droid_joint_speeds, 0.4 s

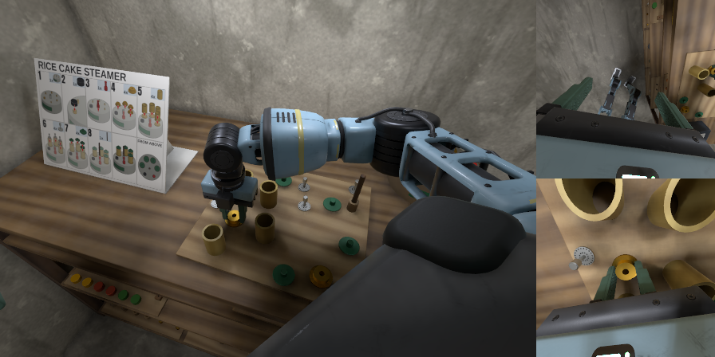R joints 96 39 -84 93 75 -85 104, 527 -206 27, 1 1 -100, -77 -64 -1, 32. L joints 141 44 -93 123 115 -93 95, 376 163 291, 0 0 -100, 27 -96 0, 110. Torso joints 424. Base. Head -36 45. Camera 170 -48 535, 57 -42 -71, -59 -81 0

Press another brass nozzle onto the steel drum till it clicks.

[0.03, 0.01, 0.02, 0.02, 0.02, -0.04, -0.03, 0.78, 0.00, 0.00, 0.00, 0.00, 0.00, 0.00, 0.00, 0.00, 0.000, 0.000, 0.000, 0.000, 0.00, 0.00]
